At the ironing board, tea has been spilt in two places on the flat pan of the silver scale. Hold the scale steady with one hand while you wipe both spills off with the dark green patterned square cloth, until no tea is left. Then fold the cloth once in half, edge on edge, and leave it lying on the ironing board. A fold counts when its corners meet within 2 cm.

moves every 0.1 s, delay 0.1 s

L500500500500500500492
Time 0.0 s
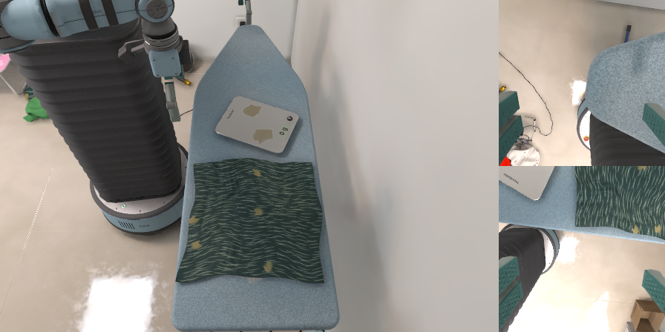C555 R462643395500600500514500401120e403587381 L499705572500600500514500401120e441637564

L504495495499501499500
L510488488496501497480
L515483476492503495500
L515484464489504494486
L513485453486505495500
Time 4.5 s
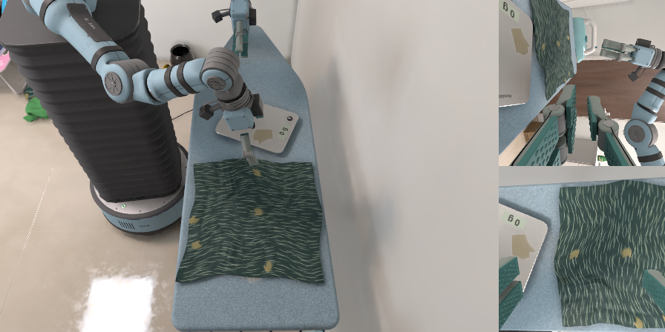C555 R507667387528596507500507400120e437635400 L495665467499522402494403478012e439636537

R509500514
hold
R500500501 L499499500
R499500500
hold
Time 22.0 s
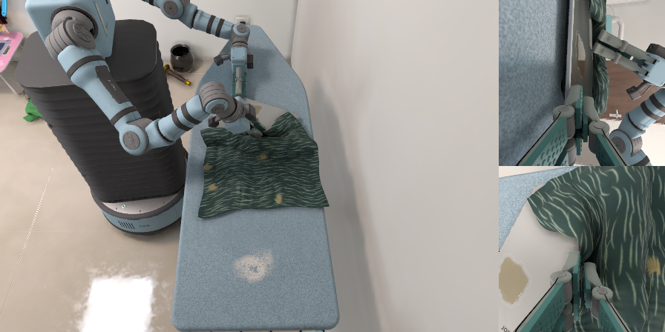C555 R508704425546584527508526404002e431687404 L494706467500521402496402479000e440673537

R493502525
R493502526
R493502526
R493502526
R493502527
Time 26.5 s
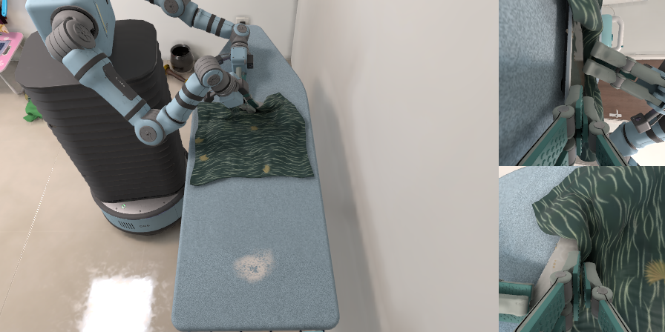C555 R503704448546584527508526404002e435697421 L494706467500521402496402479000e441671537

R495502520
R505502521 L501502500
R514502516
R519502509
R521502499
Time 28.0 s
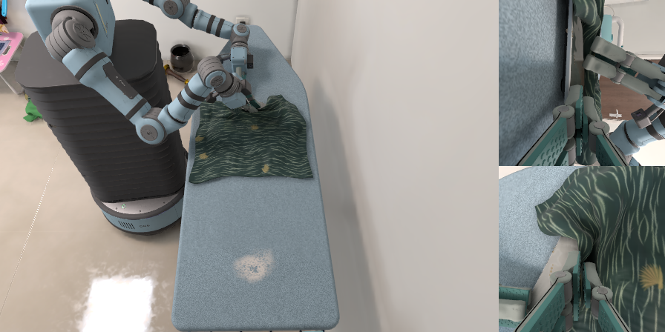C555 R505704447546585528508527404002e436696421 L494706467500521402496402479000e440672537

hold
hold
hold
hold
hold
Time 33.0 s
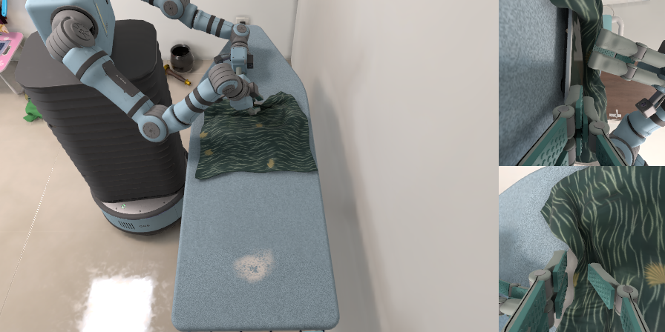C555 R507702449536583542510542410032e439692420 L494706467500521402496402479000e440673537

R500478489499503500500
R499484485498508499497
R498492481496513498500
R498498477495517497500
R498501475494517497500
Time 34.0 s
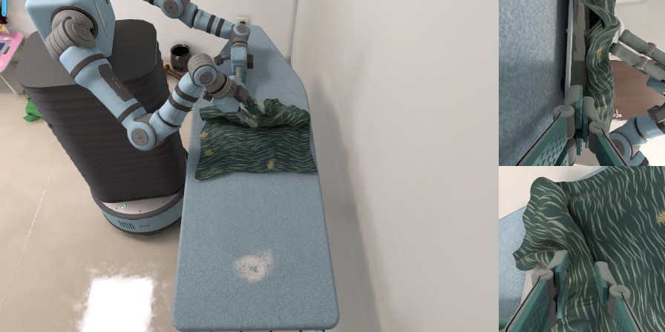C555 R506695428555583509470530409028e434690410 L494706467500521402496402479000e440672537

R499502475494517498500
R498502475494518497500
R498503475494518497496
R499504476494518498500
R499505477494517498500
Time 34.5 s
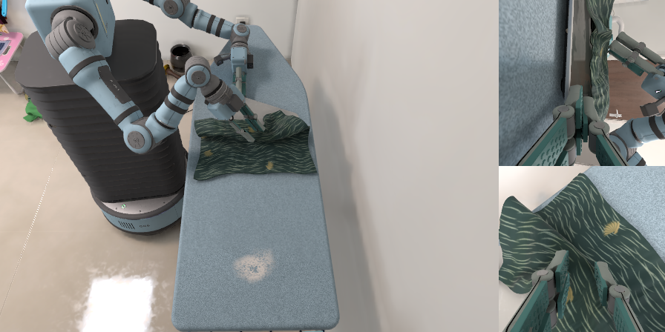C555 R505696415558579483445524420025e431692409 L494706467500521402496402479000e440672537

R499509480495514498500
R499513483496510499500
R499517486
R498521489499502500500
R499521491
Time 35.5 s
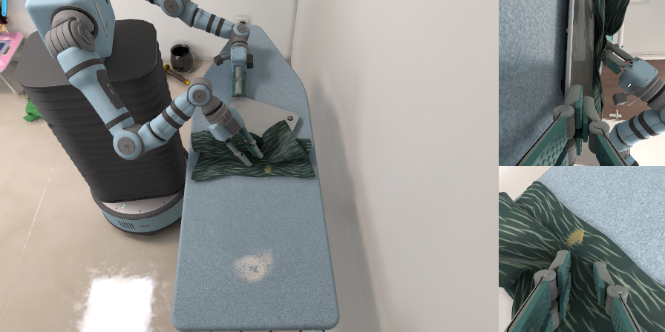C555 R504708404556576468432521430025e423697407 L494706467500521402496402479000e441671537

hold
R501503500
Le497504500
hold
hold
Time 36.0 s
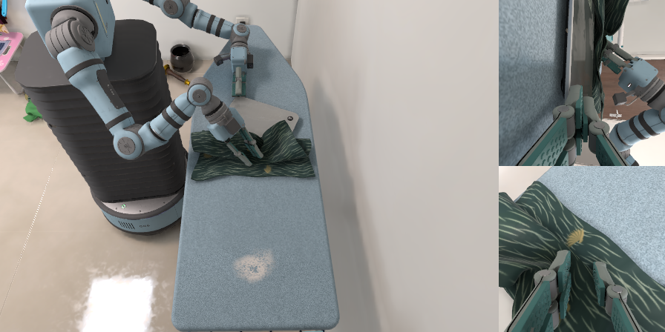C555 R504708404556576468432521430025e423697407 L494706467500521402496402479000e440672537

hold
R500501499500500501515 L501503500
R500499499500500501535
R501497500 L501502500
R502494500500500500522
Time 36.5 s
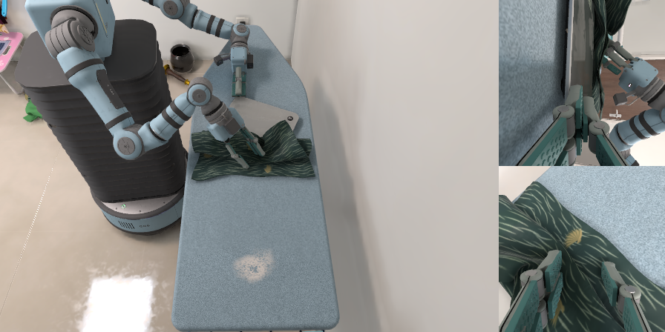C555 R503707403556576468431521430052e423696407 L494706467500521402496402479000e440673537

R502489501 L501502500
R501483501 Le502494500
R501478500 L501501500
R501475499
R501476500 L501502500
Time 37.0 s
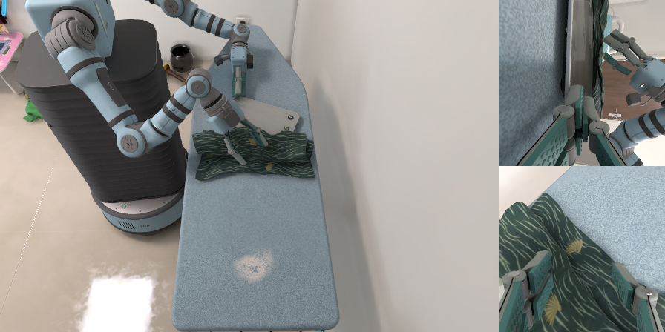C555 R504699403556576468432521430065e427693406 L494706467500521402496402479000e441671537

R500480500
R501489500
hold
L501501500
hold
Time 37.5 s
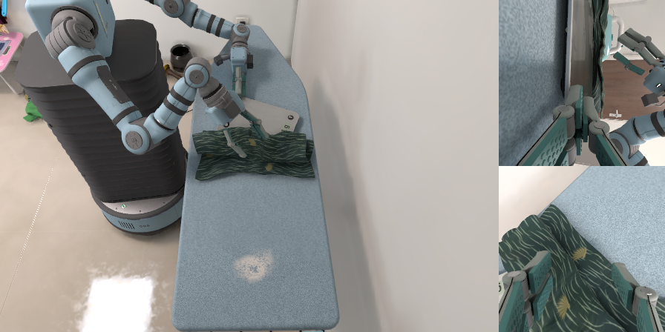C555 R504692403556576468431521430065e431690407 L494706467500521402496402479000e440671537

hold
R499502498500495502490 L501502500
R499504496501490503476
R499505494502486504500 L501501500
R499506494502485505480
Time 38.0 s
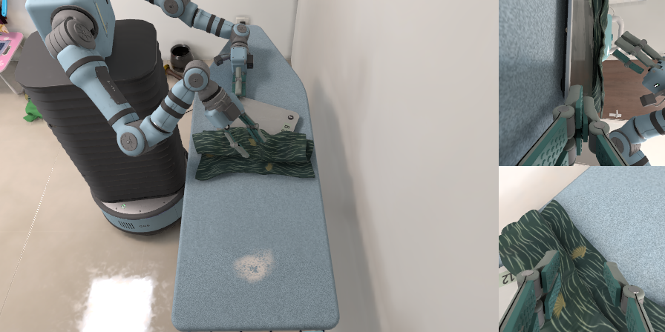C555 R503693402556578473438519424041e429688403 L494706467500521402496402479000e440671537

R499506494502484506500
R499506494502483506482 L501502500
R499506494503484505500
R499506494503484505479 L501501500
R500506494502484505500
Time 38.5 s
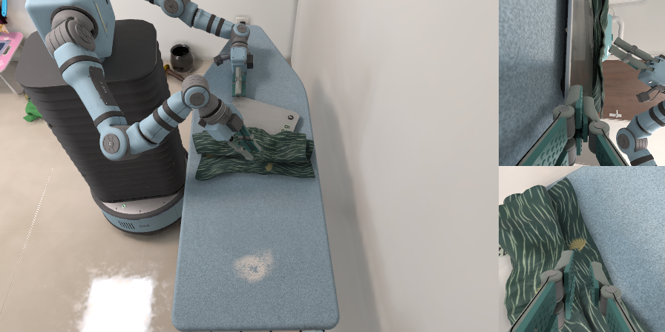C555 R503696399553584492460517410013e423681393 L494706467500521402496402479000e441671537

R500508495501484505500
R500511497501486504500
R500513499501489503500
R501516501501490503500
R501517502501490503500 L501502500
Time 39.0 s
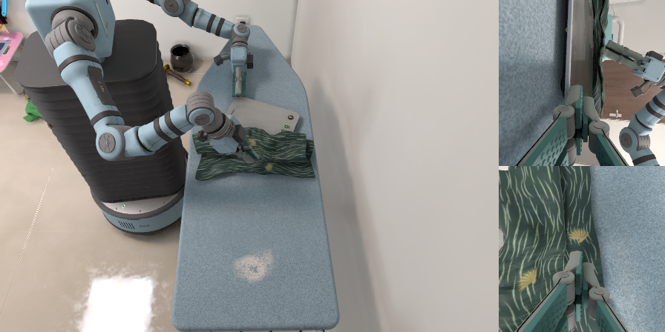C555 R503702397547588507482517403000e422678391 L494706467500521402496402479000e441671537

R501516503501491503500
R501514502501493503500
R501508502500496502500 L501501500
hold
R500500500500500500500
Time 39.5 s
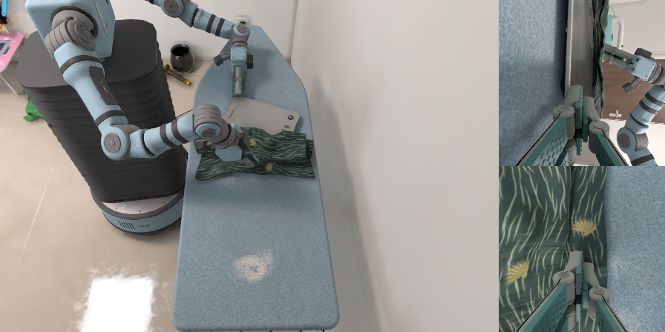C555 R503708399542590514493518402000e424680394 L494706467500521402496402479000e441671537

hold
hold
hold
R501501500
R500502499
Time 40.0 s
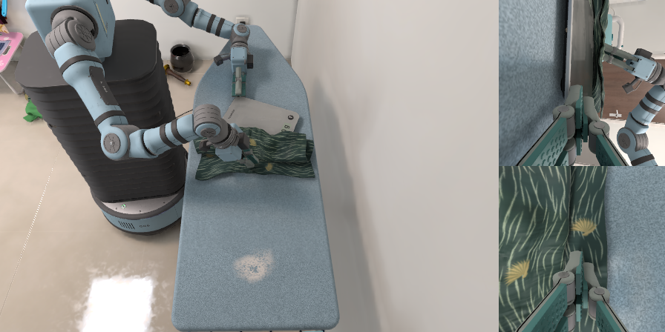C555 R503708399542590514493518402000e424680393 L494706467500521402496402479000e441671537

R500502496
R500501491
R499501485
R499502481499500501500 L501502500
R499501479
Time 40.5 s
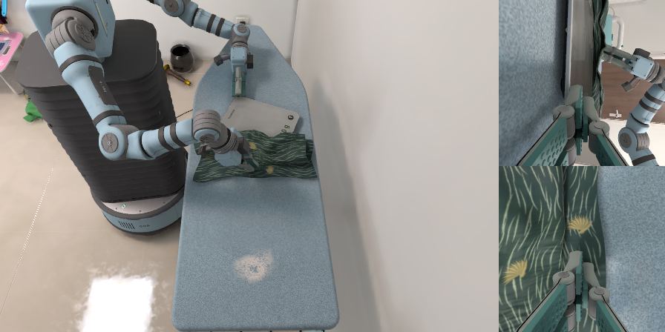C555 R502708394542590514493519402000e423679392 L494706467500521402496402479000e441671537

R499501478
R499501478
R499501479
R500502479 L501501500
R500501478
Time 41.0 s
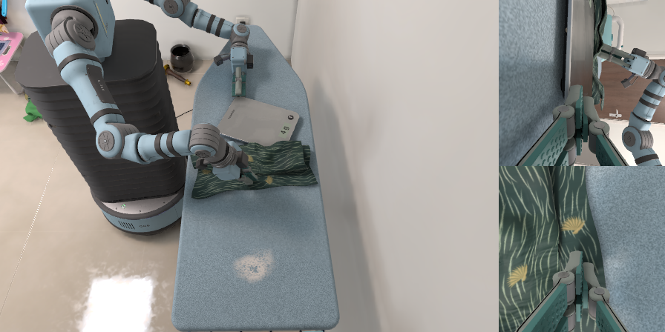C555 R502708383541590514493518402000e423675390 L494706467500521402496402479000e440671537

R499501478 L501502500
R499502480
R500502483
R500501487
R501501493 L501501500
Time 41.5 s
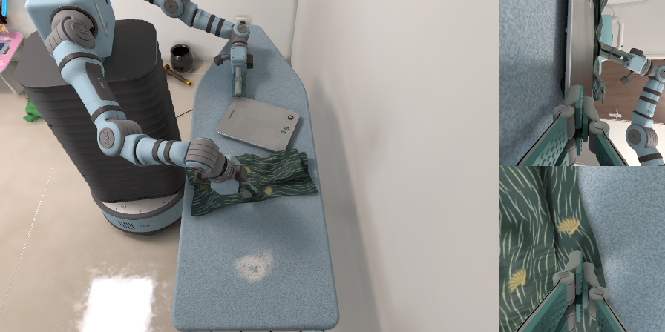C555 R501708374541590514493519402000e425672390 L494706467500521402496402479000e440671537

hold
L501502500
hold
L501501500
R501498499e499496499 L501498500e500496500
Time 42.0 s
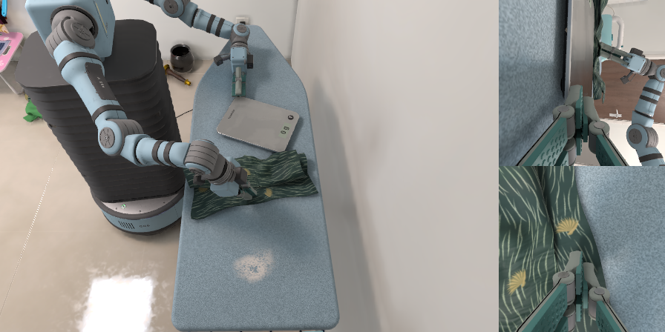C555 R501708373541590513493518402000e425672390 L494706467500521402496402479000e440671537

R501491499e499490499 L501491500e500490500
R500483500e499483499 L501483500e500482500
R500476501e500478499 L500476501e503470500
R499472501e500476500 L499472501e505461501
R499475501e500477500 L499475501e503468500
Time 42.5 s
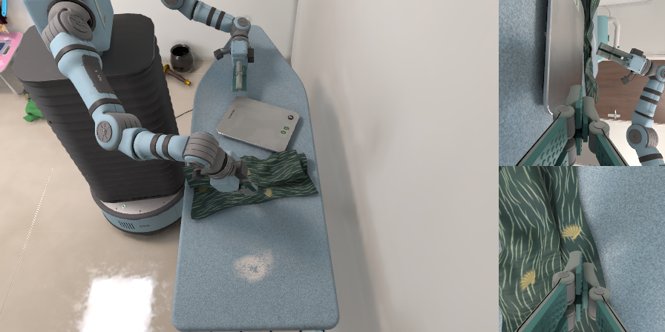C555 R502700372541590513493518402000e425665390 L495699467500522402496402478000e441664537

R500477500e500478500 L499477500e502472500
R501479500e500478500 L499479500e499480500
R500477500e500477500 L500476500e501474500
R499477500e499478500 L499477501e501475500
R499477500e499477500 L499477501e500477500
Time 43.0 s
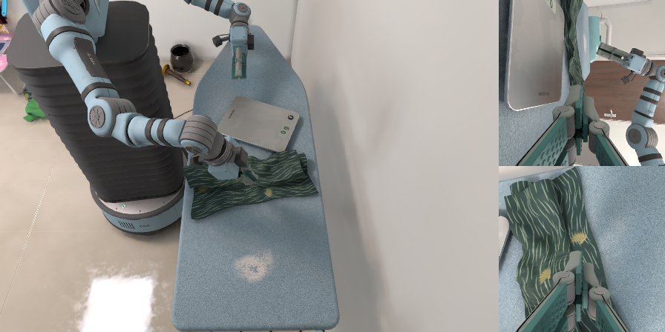C555 R501688372541590513493518402000e426653390 L495686467500522402496403478000e442649537

R500477500e500477500 L499477500e499479500
R500480500e499478500 L500480500e497488500
R500485500e499482500 L500486500e494498499
Re499490500 L500494501e495502500
hold
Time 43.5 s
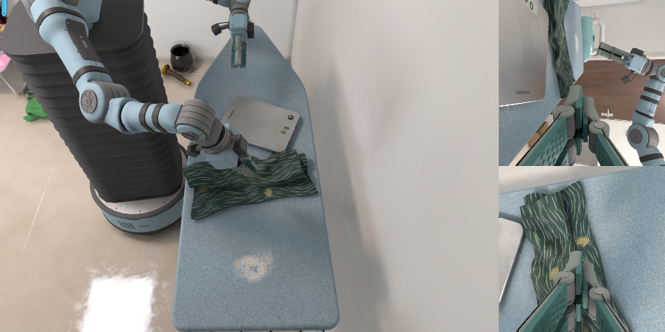C555 R501678372541590513493518402000e425642390 L494677467500522402496403478000e441641537

hold
hold
L500499500
R500499502500500500510
R498505509499497501508
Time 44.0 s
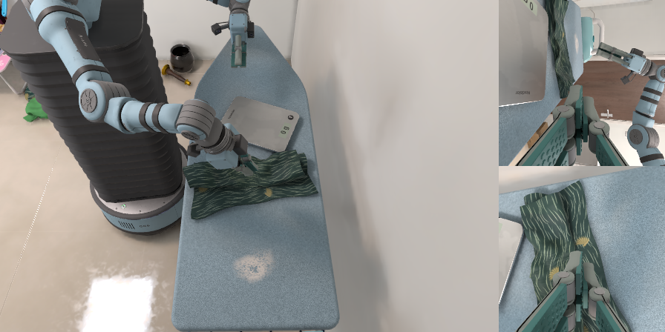C555 R501679372541590513493518402000e425641390 L494677467500522402496403478000e440641537

R496512518498494503516
R495518525497492504500
R495520529497490505519
R494521531496489506500
R493522531496489506509
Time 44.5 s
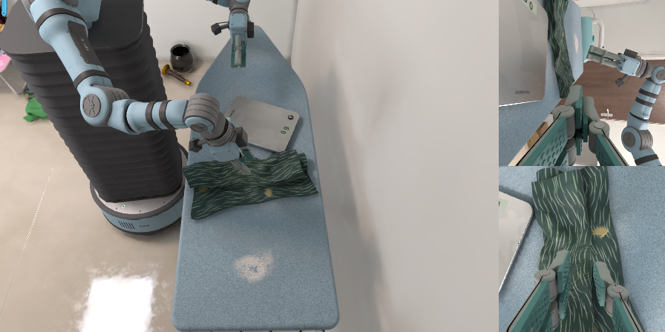C555 R499686383534593513505513401025e424646392 L494677467500522402496402478000e440641537

R494522530497490506500
R494522529497490505500
R496518522498493503500
R498515515
R499509508
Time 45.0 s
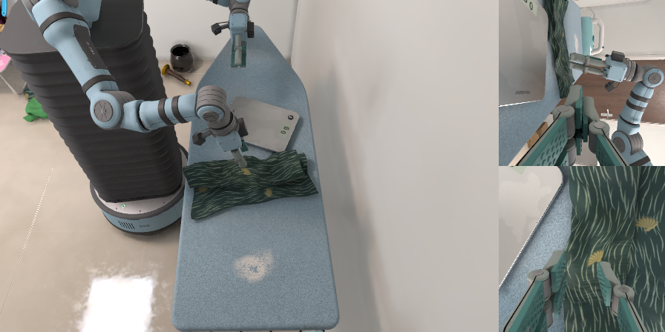C555 R497697397525596512519507402034e424655398 L494677467500522402496402478000e440641537

hold
hold
hold
hold
R499508501
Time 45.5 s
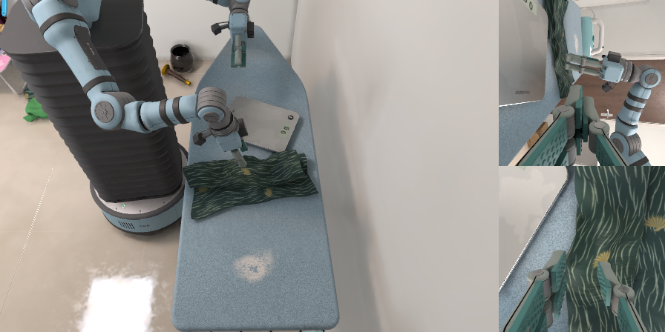C555 R496699398525596512519508402034e424657399 L494677467500522402496402478000e440641537

R498517501500500501500
R496521501
R496519500
R498511500
R499504500
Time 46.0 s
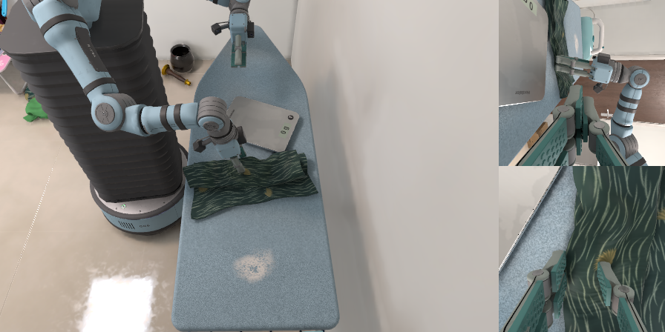C555 R495707398524596513519508402034e423660400 L494677467500522402496402478000e440641537

hold
hold
hold
hold
hold
